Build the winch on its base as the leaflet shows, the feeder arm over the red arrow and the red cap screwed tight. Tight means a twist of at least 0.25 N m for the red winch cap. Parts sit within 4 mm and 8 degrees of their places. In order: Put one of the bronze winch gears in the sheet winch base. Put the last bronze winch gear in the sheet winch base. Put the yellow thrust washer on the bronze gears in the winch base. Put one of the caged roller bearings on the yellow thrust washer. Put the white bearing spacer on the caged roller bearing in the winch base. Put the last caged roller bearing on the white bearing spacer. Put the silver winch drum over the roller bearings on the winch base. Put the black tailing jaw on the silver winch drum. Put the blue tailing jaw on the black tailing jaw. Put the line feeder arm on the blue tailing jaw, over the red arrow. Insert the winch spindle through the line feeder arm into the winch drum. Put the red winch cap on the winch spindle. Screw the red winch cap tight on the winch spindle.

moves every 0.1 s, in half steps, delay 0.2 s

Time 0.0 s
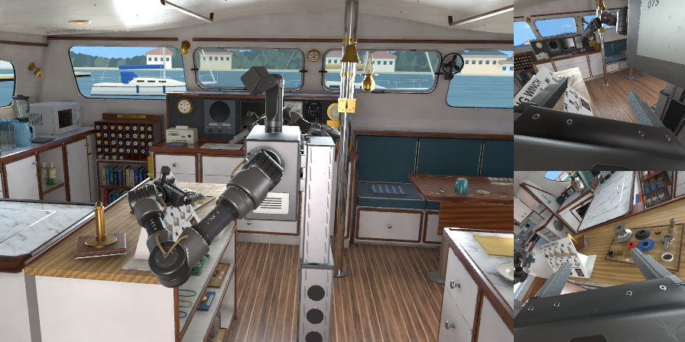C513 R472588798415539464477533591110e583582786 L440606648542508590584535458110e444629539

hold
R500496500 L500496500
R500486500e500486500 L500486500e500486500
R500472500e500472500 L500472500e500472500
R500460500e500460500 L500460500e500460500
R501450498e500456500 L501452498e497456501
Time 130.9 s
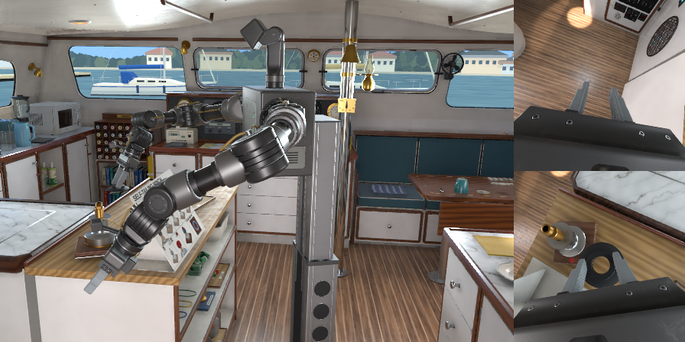C513 R359619702458587473445500584048e425556772 L403628504436577499499500600037e502544494

R479478393500488500500
R482492397498494499500
R482504408
R487518435
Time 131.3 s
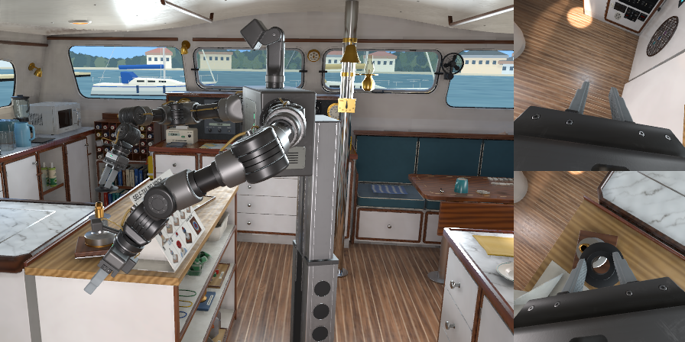C513 R354614679462587469436500577048e414553755 L403628504436577499499500600037e502544494

R492526463
R498526487
R500520500
R501516503
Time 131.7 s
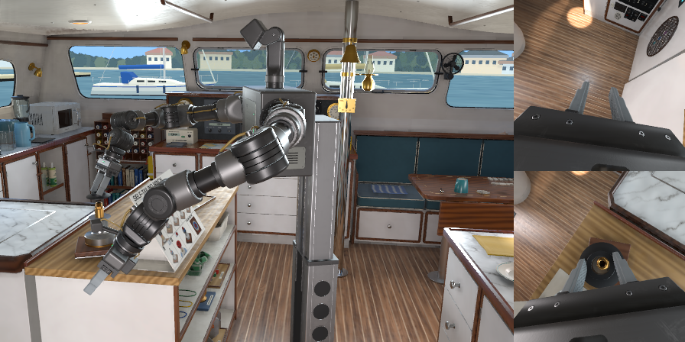C513 R352618667462587468436500577048e409555742 L403628504436577499499500600037e502544494

R502514501
hold
R500502500
hold
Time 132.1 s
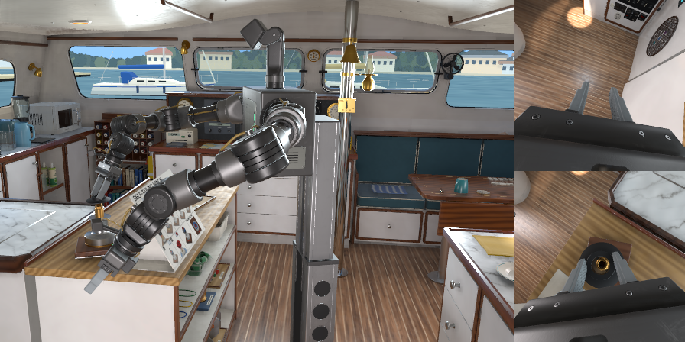C513 R352621667462587468436501577048e410557741 L403627504436577499499500600037e502544494

hold
hold
hold
R499510502
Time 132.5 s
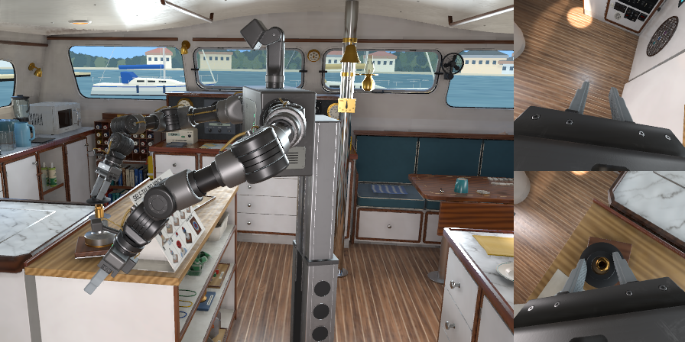C513 R352621667462587468436501577048e410557741 L403628504436577499499500600037e502544494

R501520503
R501528503
R499528502
R499524502
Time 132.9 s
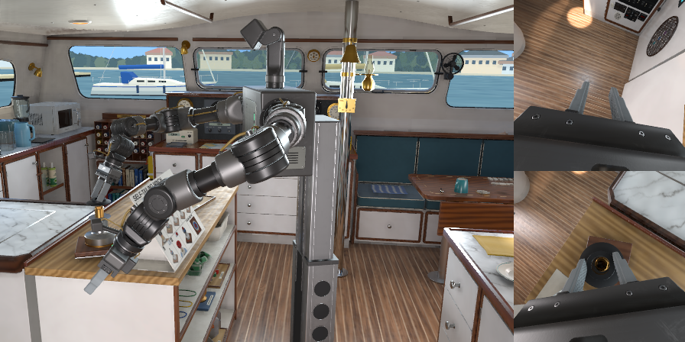C513 R352624667462587468436500577048e410558741 L403628504436577499499500600037e502544494

R500514500
R502510501
R502512501
R502524501
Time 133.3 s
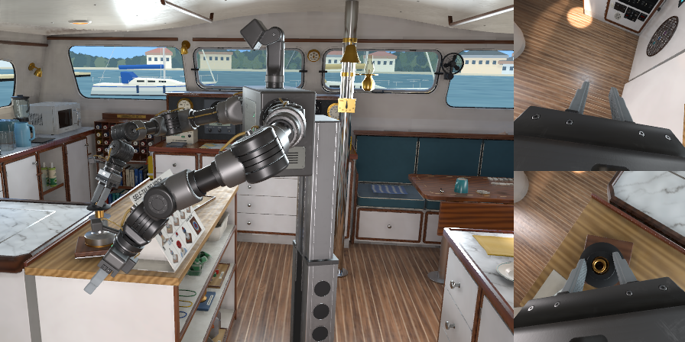C513 R352628667462587468436501577048e411561741 L403628504436577499499500600037e502544494

R499534502502500501500
R499534502
R499526502
R501518503
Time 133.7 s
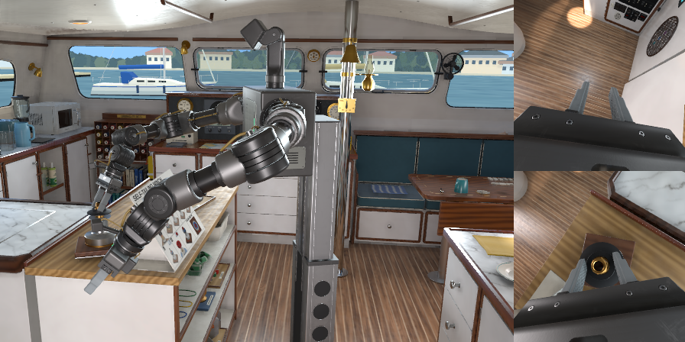C513 R352634667462587468436500577048e411564741 L403628504436577499499500600037e502544494

R499510502
hold
hold
R501502503500500500518
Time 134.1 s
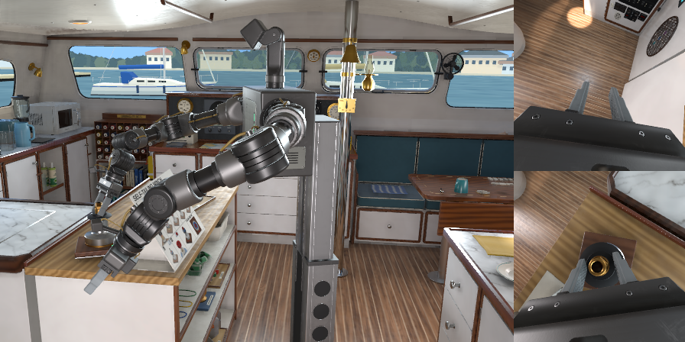C513 R352637667462587468436500577048e412566740 L403628504436577499499500600037e502544494

hold
hold
hold
R501498498
hold
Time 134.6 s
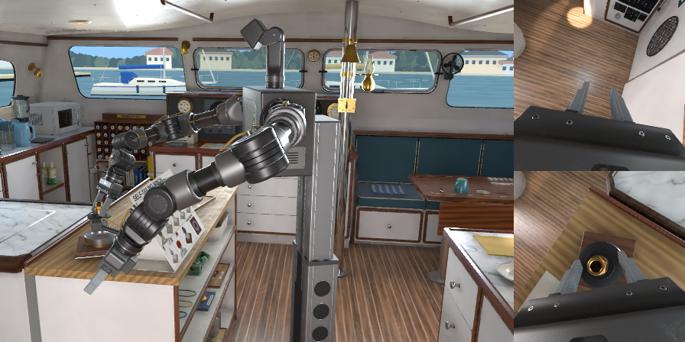C513 R352637668462587468436500577066e412566741 L403628504436577499499500600037e502544494

R499498497 L501500498
hold
hold
hold
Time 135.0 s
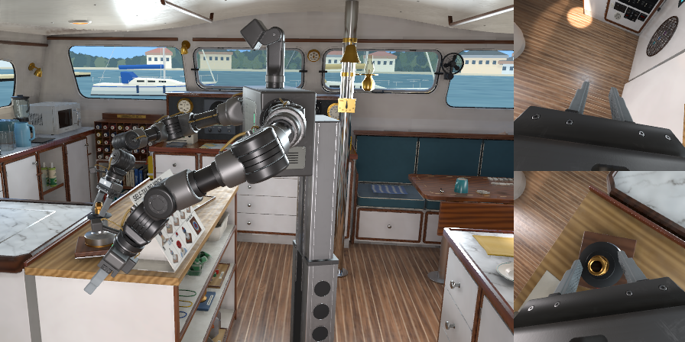C513 R352637667462587468436500577066e412566740 L403628504436577499499500600037e502544494

R502500501 L501500503
R508486507
R517462515
R526438522 L500498500
R534424529
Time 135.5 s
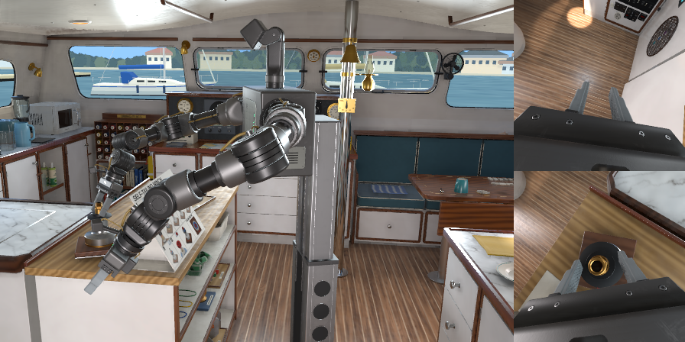C513 R352636668462587468436500577066e412566741 L403628504436577499499500600037e502544494

R538426543500502500500
R537432559500508500500
R539454580501516498500
R536474597501522498500
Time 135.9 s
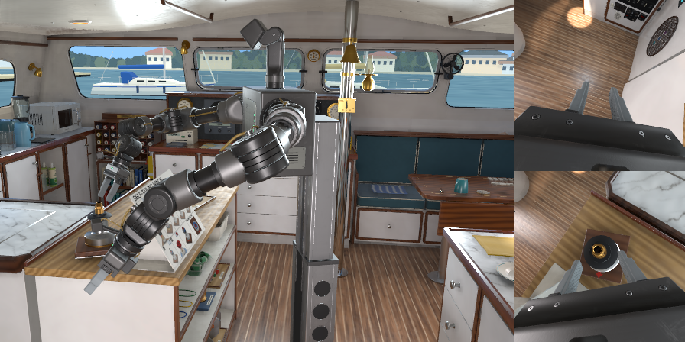C513 R358622673461586468436500577066e413559750 L403628504436577499499500600037e502544494

R535492611499526497500
R535496615499528497500
R536496613501526498496
R536494613501526498500
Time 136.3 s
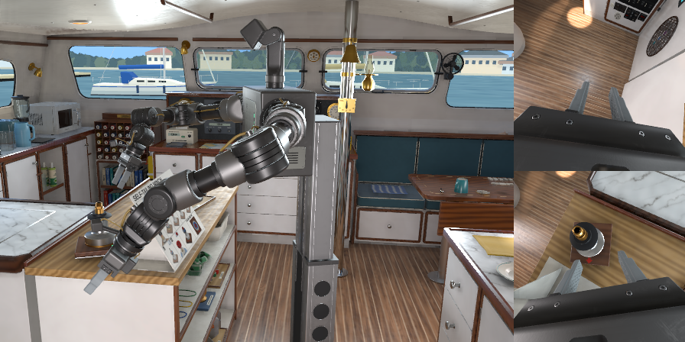C513 R366616692457587474448500586066e421555765 L403628504436577499499500600037e502544494

R534496612501528498500e561478570
R534496612501528498500
R534496612501528498500
R536496613501528498500
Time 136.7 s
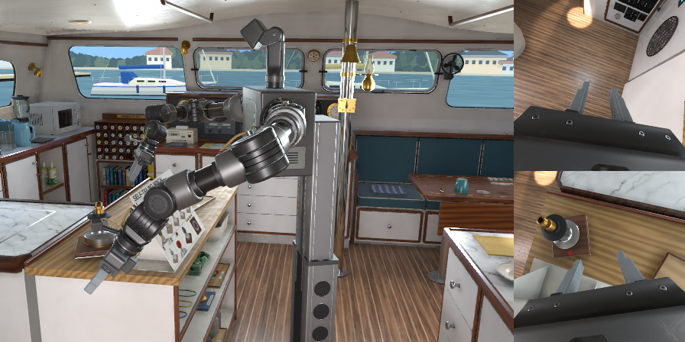C513 R373615715454587483466500594062e433552781 L403628504436577499499500600037e502544494

R536494613500528500500
R536494613500528500500
R536496613501526498500
R537496612501526498500
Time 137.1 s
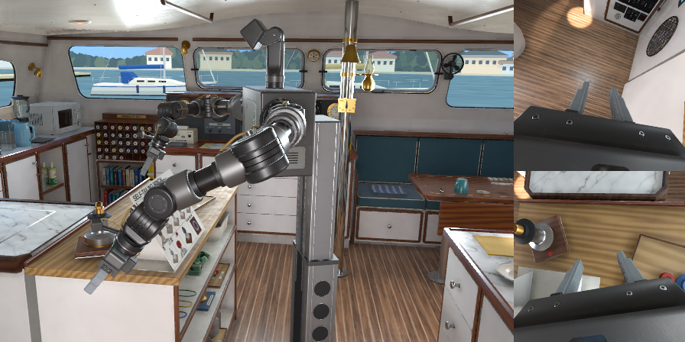C513 R380614739452587492485500599062e448548794 L403628504436577499499500600037e502544494

R535496611501528498500
R536494613500528500500
R536494613500528500500
R537494614501528498500
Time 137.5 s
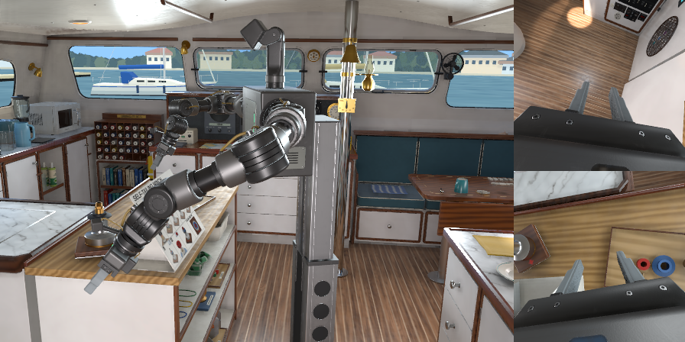C513 R388613762452588502504500600062e464543802 L403627504436577499499500600037e502544494

R536500609501526498500
R534512608501524498500
R531532594500520500500
R526556578500514500500
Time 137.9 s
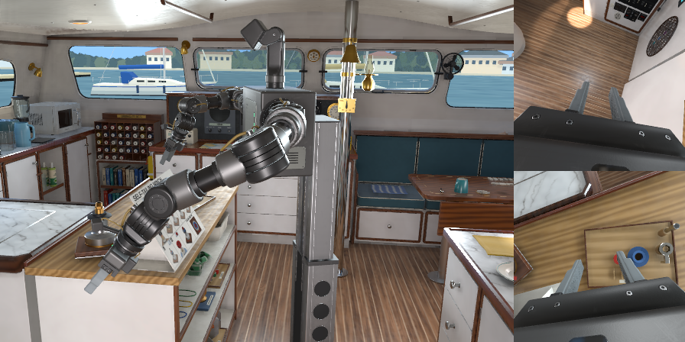C513 R395612785454588511524500597062e479538807 L403627504436577499499500600037e502544494

R520574560500508500500
R513584545
R511588537
R510588531
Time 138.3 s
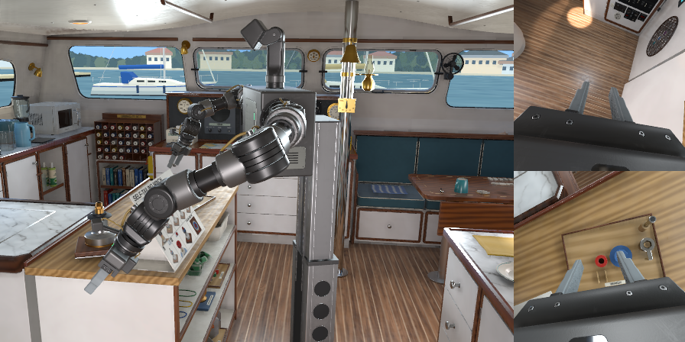C513 R400622802456588516534500594062e485536808 L403627504436577499499500600037e502544494

R512588530
R512586530
R510576527
R505556519
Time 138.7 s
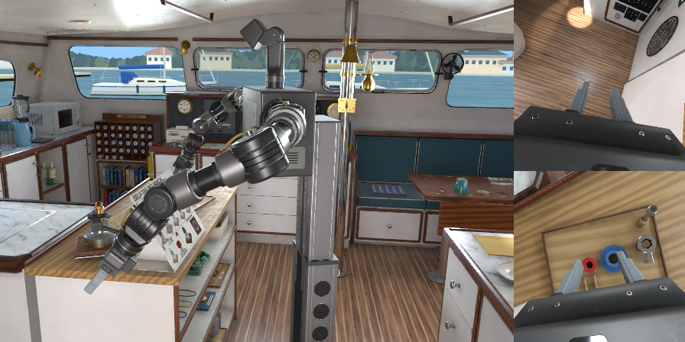C513 R403640809456588516534500594062e481539807 L403628504436577499499500600037e502544494

R503536511
R502524504
R503518499
R501516498
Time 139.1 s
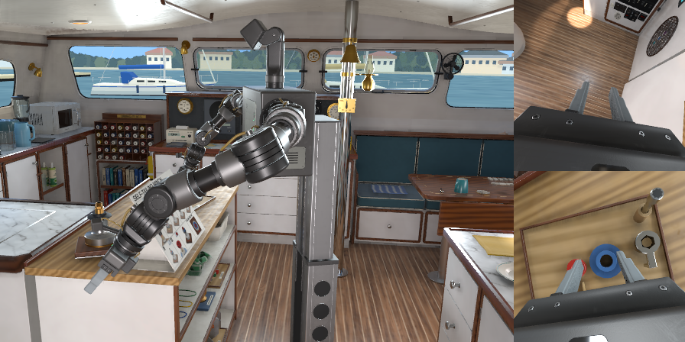C513 R404653814456588516534500594062e477544806 L403627504436577499499500600037e502544494

R500512500
R500506500
hold
hold
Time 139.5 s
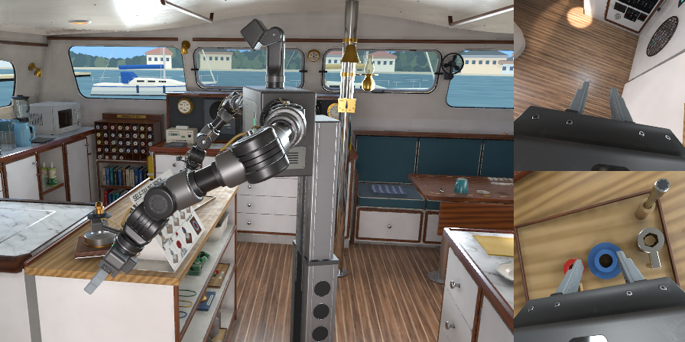C513 R404656814456588516534500594062e475546806 L403628504436577499499500600037e502544494

hold
R499492509500500500504
R500488516
R501490514
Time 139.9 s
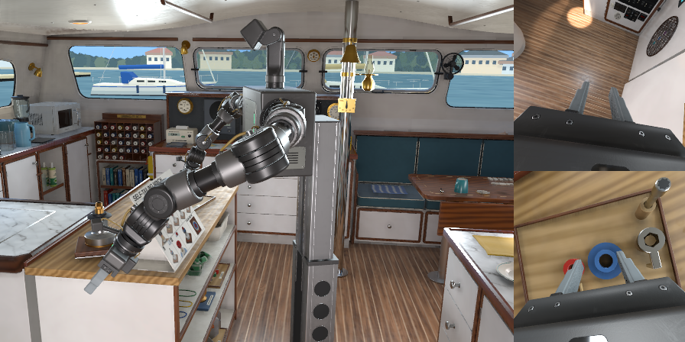C513 R404656814456588516534500594062e475546806 L403628504436577499499500600037e502544494

hold
R500506500
R501510498
R501510498
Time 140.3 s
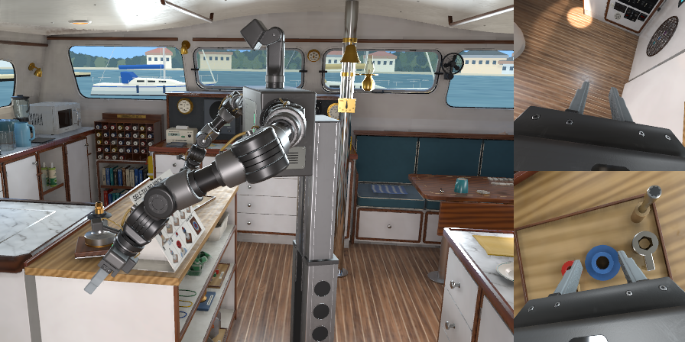C513 R404655816456588516534500594066e476545806 L403627504436577499499500600037e502544494

hold
hold
hold
R502516501
R502534501
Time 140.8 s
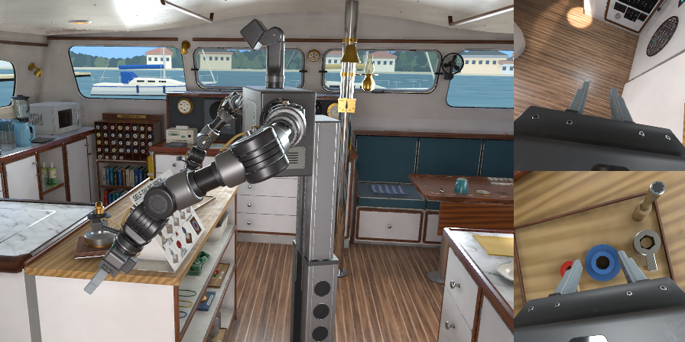C513 R404656816456588516534500594066e476546806 L403627504436577499499500600037e502544494

R500544500
R498540499
R500532500
R502522501e485510494
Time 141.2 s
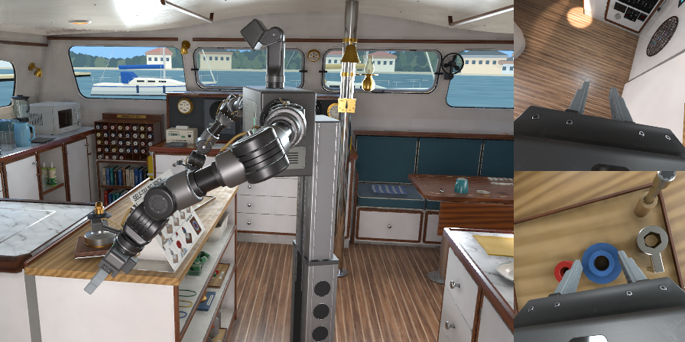C513 R405663816456588516534500594066e473550805 L403628504436577499499500600037e502544494

R501512498
R498506499
hold
hold
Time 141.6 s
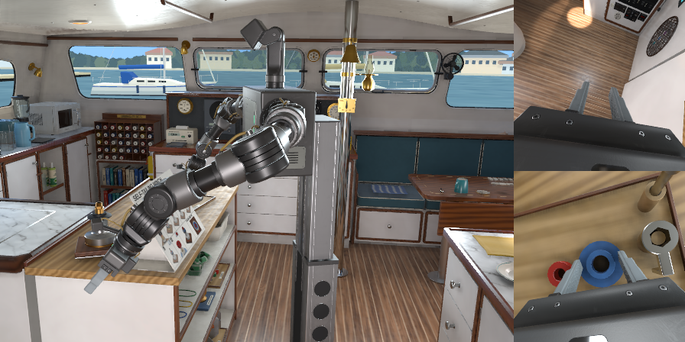C513 R404667816456588516534500594066e470553804 L403627504436577499499500600037e502544494

hold
R500500500500500500472
hold
hold
hold
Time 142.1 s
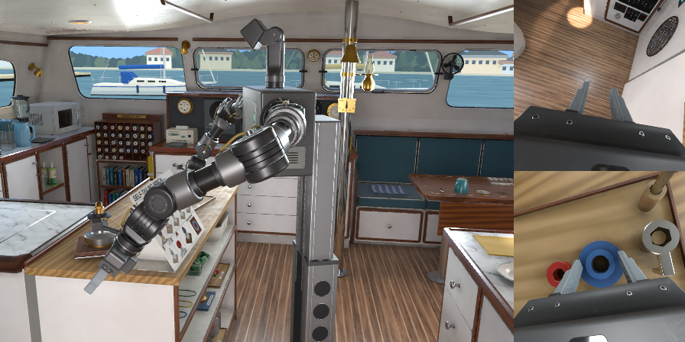C513 R404667816456588516534500594066e470553803 L403627504436577499499500600037e502544494

hold
hold
R502492501
R502482501
R500468500
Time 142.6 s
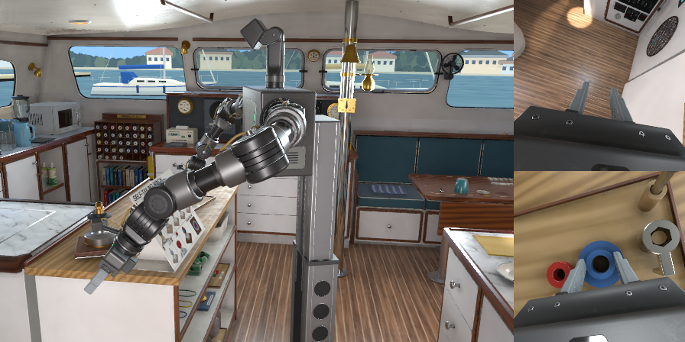C513 R404667816456588516534500594051e470553803 L403628504436577499499500600037e502544494

R500456500
R501458498
R500468500
R500482500
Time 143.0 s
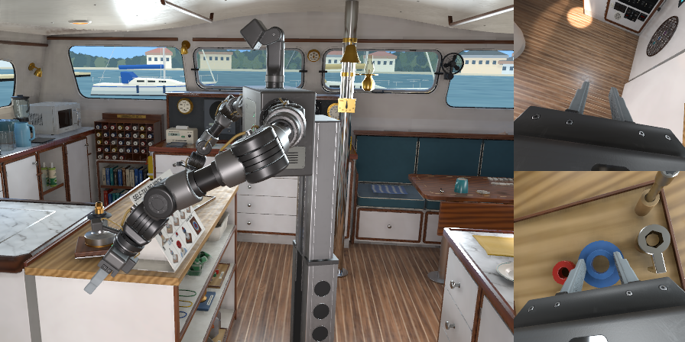C513 R405662816456588516534500594051e473549805 L403628504436577499499500600037e502544494

hold
hold
hold
R501468498
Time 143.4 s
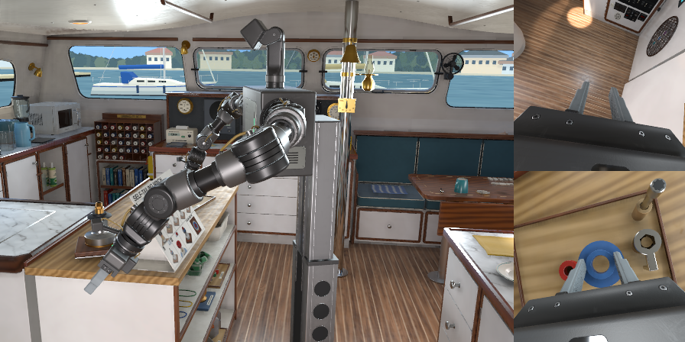C513 R405657816456588516534500594051e475547806 L403628504436577499499500600037e502544494

R500432496
R496402486500498500500
R489394471500494500500
R483398450500488500500
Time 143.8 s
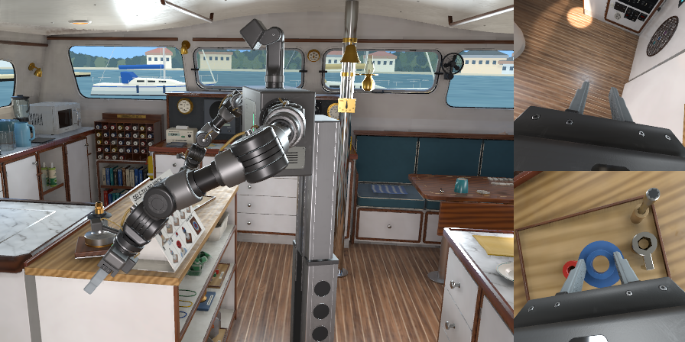C513 R404651816456588516534500594051e478543807 L403627504436577499499500600037e502544494

R474410429500484500500
R466430411500480500500
R462448399500478500500
R458464390500474500500
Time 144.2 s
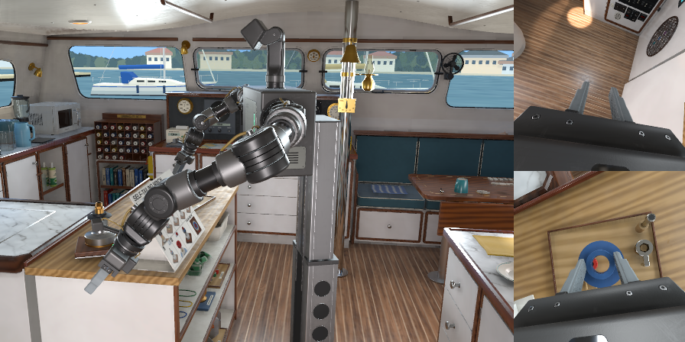C513 R401631806454588513527500596051e485537808 L403627504436577499499500600037e502544494

R459476388498474499500
R458482385498474499500
R458482385500474500500
R459480384500474500500
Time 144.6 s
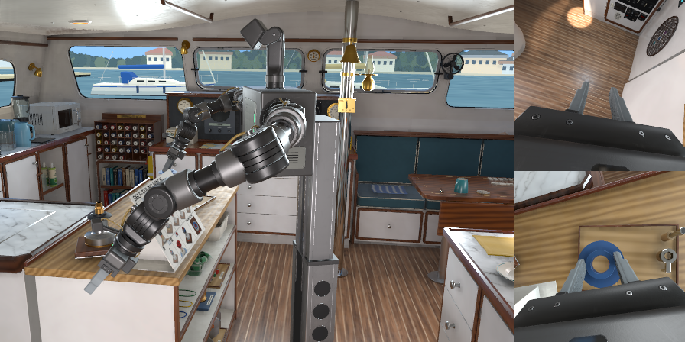C513 R393622785453588505510500599051e478539807 L403628504436577499499500600037e502544494

R459482384500474500500e421518473
R459482384500474500500e420518467
R460480386500474500500e418512462
R463482386498474499500e420516455
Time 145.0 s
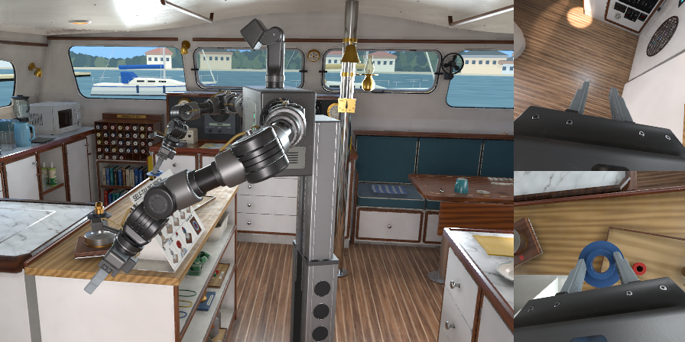C513 R385619761453588496492500600051e464545802 L403627504436577499499500600037e502544494

R460480386500474500500e416510449
R460482386500474500500
R460480386500474500500
R461480385500474500500
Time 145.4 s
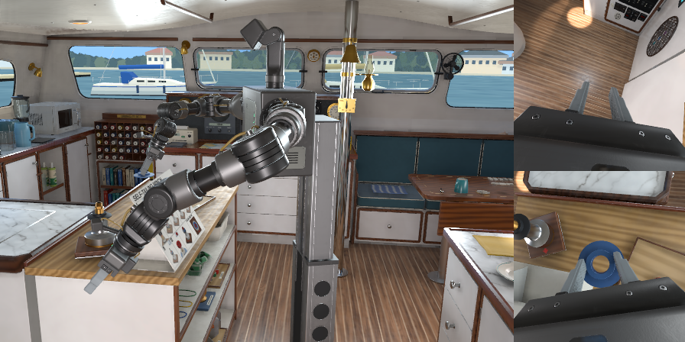C513 R377615737454588487474500596051e447547793 L403627504436577499499500600037e502544494

R463482386500474500500
R461480385499474502500
R462480387500474500500
R463482388500476500500
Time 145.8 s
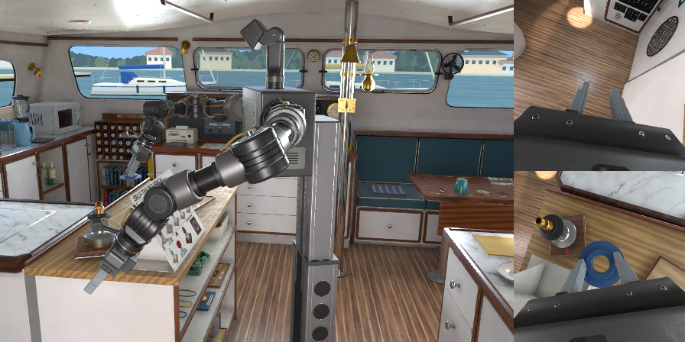C513 R368611714458588479456500590051e430548779 L403627504436577499499500600037e502545494

R463486388500476500500
R463500393499482502500
R466514399499488502500
R469528410499494502500
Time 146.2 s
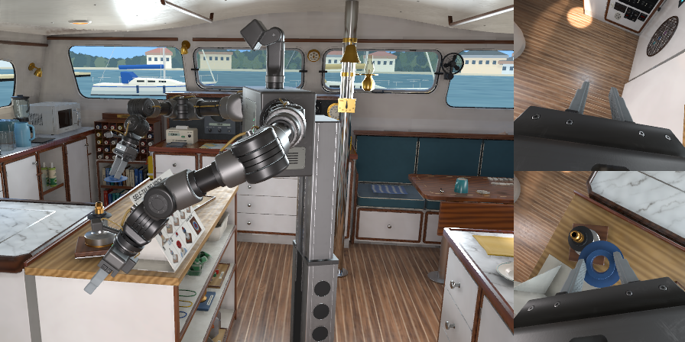C513 R360608691462588472441500580051e417548762 L403628504436577499499500600037e502545494

R472538421
R480542447
R489540471
R496528491
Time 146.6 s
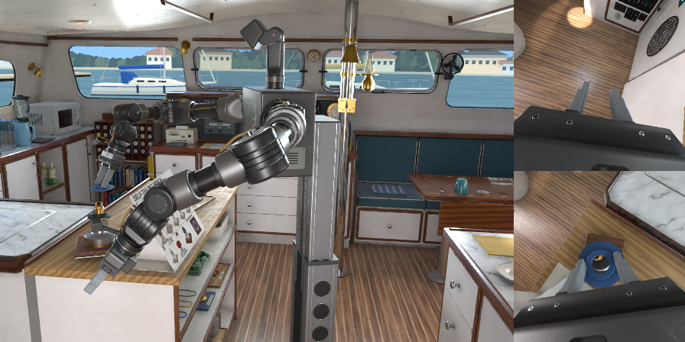C513 R354613671464588470436500577051e410551745 L403628504436577499499500600037e502545494

R500520500500500500500
R501516503
R501514503
hold
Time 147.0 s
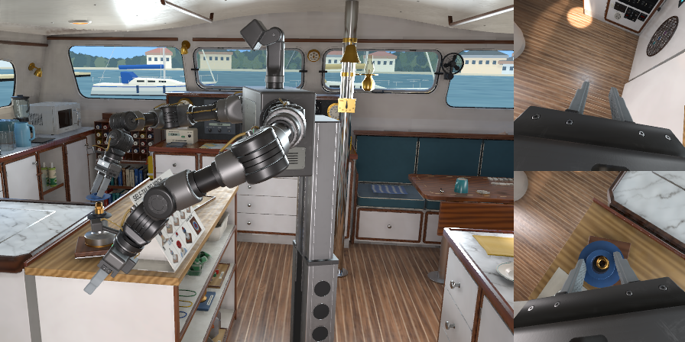C513 R352619667464588470436500577051e409555740 L403628504436577499499500600037e502545494

R500502500
hold
hold
hold
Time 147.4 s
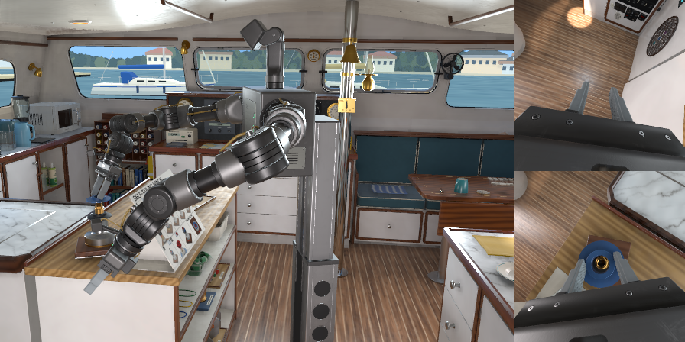C513 R352621667464588470436500577051e409556740 L403628504436577499499500600037e502545494

hold
R500512500
R501522503
R501530503
R501528503
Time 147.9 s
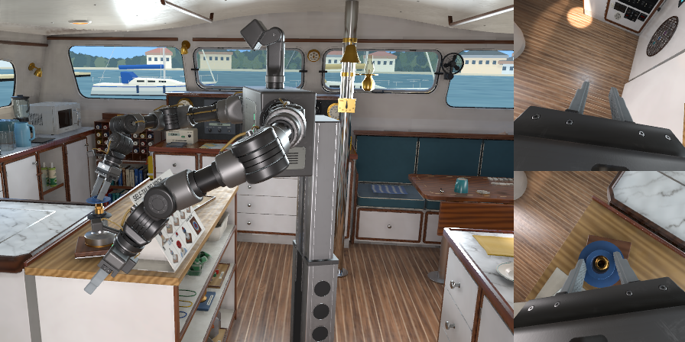C513 R352623667464588470436500577051e409556740 L403628504436577499499500600037e502545494

R500522500
R501514498
R501510498
R500512500
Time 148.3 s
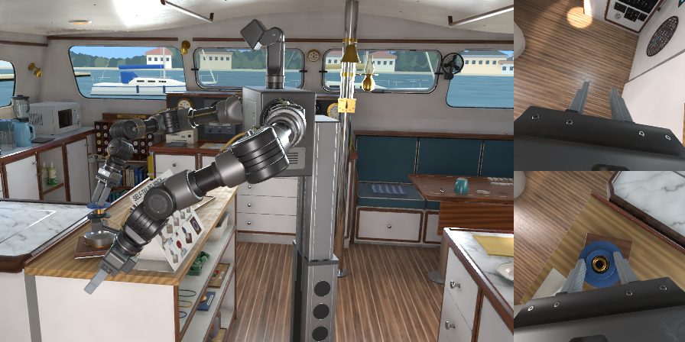C513 R352628668464588470436500577051e410559740 L403628504436577499499500600037e502545494

R500516500
R502520501
R502518501
R500512500
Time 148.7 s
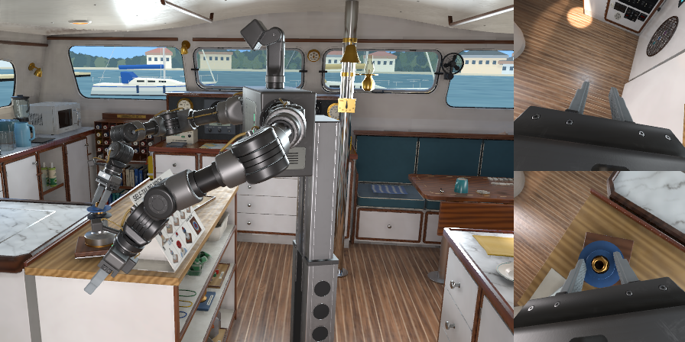C513 R352631667464588470436500577051e410561740 L403628504436577499499500600037e502545494

R500506500
hold
hold
hold
